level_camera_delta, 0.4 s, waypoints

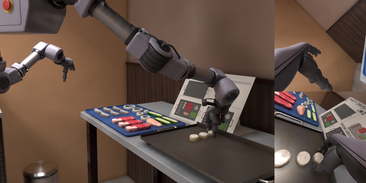R 320 365 1099, 0 100 0, -2 0 100, 45, tips 14 17 125, 23 77 126, 5 77 126, -11 40 65, -27 38 58. L -402 173 1563, -7 88 47, -18 45 -87, 96, tips 15 12 123, 26 -105 124, 5 -106 125, -16 -106 122, -40 -102 103. Base. Camera 1261, 0 17 98, 100 0 0

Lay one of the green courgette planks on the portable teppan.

R483458532500515500494t501504500i500496500m500496500r500500502l500500502 L500500500 B500500500
